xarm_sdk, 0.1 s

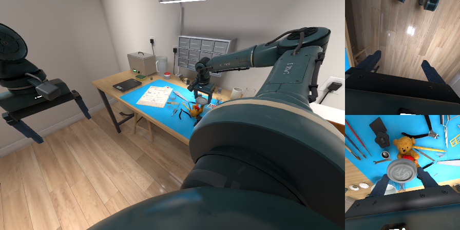R 310 -630 880, -2 -25 -97, 100 -5 -1, 78. L 476 -52 1010, 0 0 -100, 0 100 0, 110. Camera 83 -66 1251, 48 -59 -65, -78 -63 0
right.set_servo_cartesian([309.8, -630.2, 879.6, -179.3, 14.5, 87.3])
right.set_gripper_position(599)
left.set_servo_cartesian([476.0, -52.0, 1010.1, -180.0, 0.0, -179.9])
left.set_gripper_position(850)

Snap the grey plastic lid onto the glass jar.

right.set_servo_cartesian([295.0, -676.8, 878.5, -179.2, 15.0, 78.3])
right.set_gripper_position(502)
left.set_servo_cartesian([476.1, -52.1, 1010.1, -180.0, 0.0, -179.9])
